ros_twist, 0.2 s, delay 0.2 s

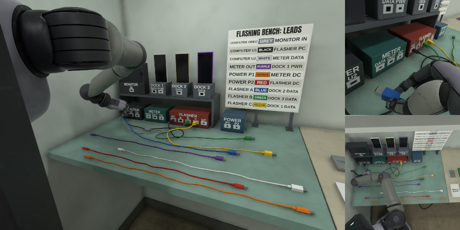R 589 -167 81, 60 -17 -78, -28 -96 0, 3, tips 13 28 105, 13 51 106, 6 38 53, -8 36 47. Base. Camera -330 -268 362, 94 -13 -33, -16 -99 -5

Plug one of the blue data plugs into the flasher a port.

twist: {linear: {x: -0.123, y: -0.199, z: -0.013}, angular: {x: -0.01, y: 0.02, z: -0.22}}
gripper: {position: 0.000}
thumb: {thumb_x: 0.000, thumb_y: 0.000, thumb_z: 0.000}
index: {index_x: 0.000, index_y: 0.000, index_z: 0.000}
middle: {middle_x: 0.000, middle_y: 0.000, middle_z: 0.000}
ring: {ring_x: 0.000, ring_y: 0.000, ring_z: 0.000}
cmd_vel: {linear: {x: 0.000, y: 0.000}, angular: {z: 0.00}}
